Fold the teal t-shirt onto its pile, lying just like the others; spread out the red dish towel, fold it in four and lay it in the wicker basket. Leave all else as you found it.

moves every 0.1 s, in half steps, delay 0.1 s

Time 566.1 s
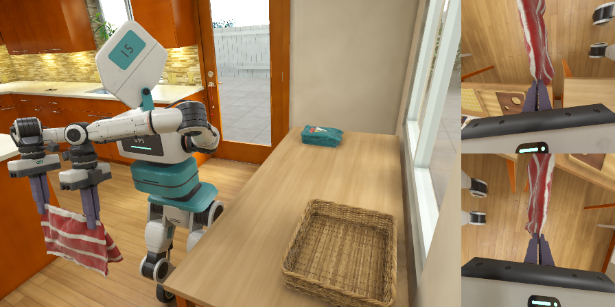C524 R345622435502596471460475412004e299584509 L395622412499596473539525589004e470554438

hold
hold
hold
hold
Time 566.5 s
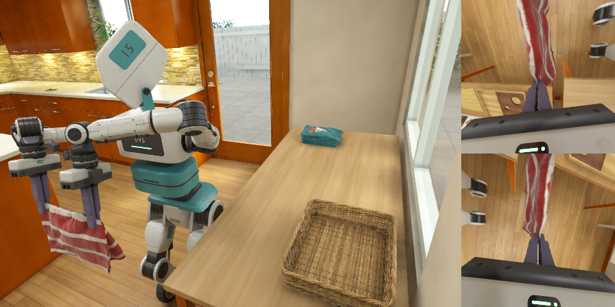C524 R345622435502596471460474412004e299584509 L395622413499596473539525589004e470554438

hold
hold
hold
hold
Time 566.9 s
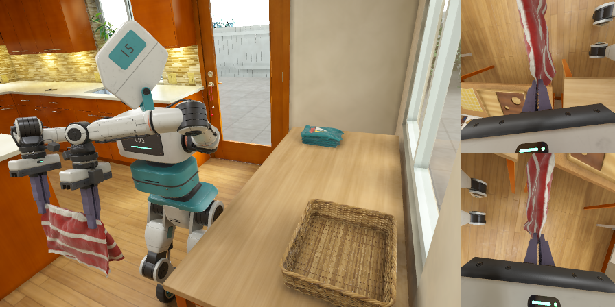C524 R345622435502596471460474412004e299584509 L395622413499596473539525589004e470554438

hold
hold
hold
hold
